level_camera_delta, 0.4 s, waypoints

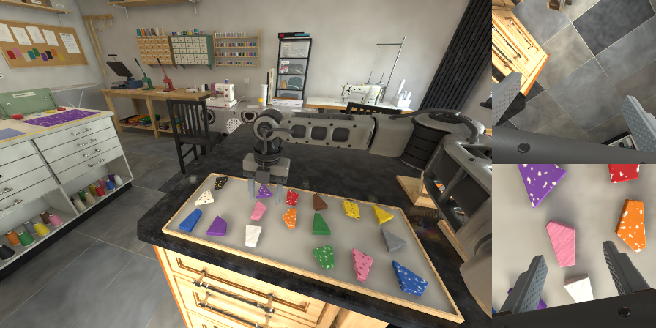R 52 342 395, 1 100 0, 95 -1 -31, 62. L -312 -20 -30, 0 100 0, -92 0 -39, 110. Base. Head -23 31. Camera 412, 0 51 86, 100 0 0

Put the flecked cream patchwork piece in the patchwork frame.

R341514550501500500500 L500500500500500500500
